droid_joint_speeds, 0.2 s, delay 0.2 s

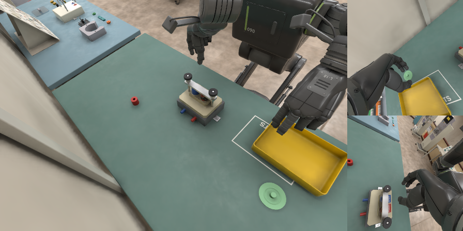R joints 150 -9 -133 67 -31 115 -14, 446 -35 229, 0 0 -100, -50 -87 0, 37, tips 15 20 124, 24 72 125, 6 73 125, -10 40 66, -21 39 60. L joints 114 63 -70 115 -99 93 -131, 483 276 216, 0 0 -100, -100 1 0, 33, tips 16 -23 124, 23 -71 125, 6 -71 125, -10 -40 65, -21 -39 59. Torso joints 177. Base. Camera 795 287 606, -31 -47 -83, -71 69 -13

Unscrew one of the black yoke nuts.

[-0.36, 0.56, 0.23, -0.05, 0.57, -0.27, 2.10, 0.62, 0.000, 0.000, 0.000, 0.000, 0.000, 0.000, 0.000, 0.000, 0.000, 0.000, 0.000, 0.000, 0.000, 0.000, 0.000, 0.01, 0.00, 0.00, 0.00, 0.00, 0.01, 0.00, 0.61, 0.000, 0.000, 0.000, 0.000, 0.000, 0.000, 0.000, 0.000, 0.000, 0.000, 0.000, 0.000, 0.000, 0.000, 0.000, -0.002, 0.000, 0.000, 0.00]
